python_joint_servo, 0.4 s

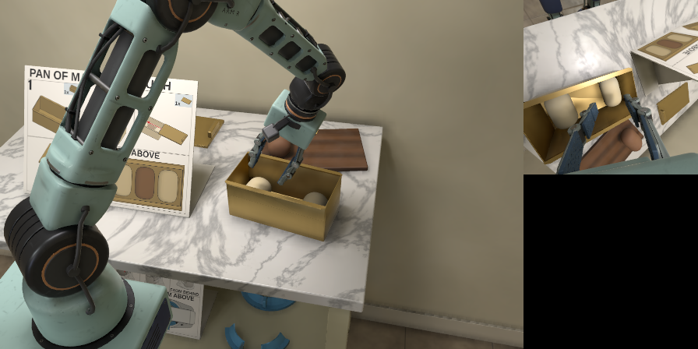R joints 40 32 5 102 25 55 -40, 472 -183 1004, 15 37 -92, 16 90 39, 60. Torso joints 416. Base. Camera -364 -389 1684, 75 20 -63, 23 -97 -3
arm.servo_j([0.694, 0.558, 0.094, 1.783, 0.433, 0.952, -0.696])
arm.gripper.move(0.060)
torso.move(0.416)
base.move(0.000, 0.000, 0.000)

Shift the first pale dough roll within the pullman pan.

arm.servo_j([0.686, 0.664, 0.101, 1.816, 0.515, 0.849, -0.795])
torso.move(0.417)
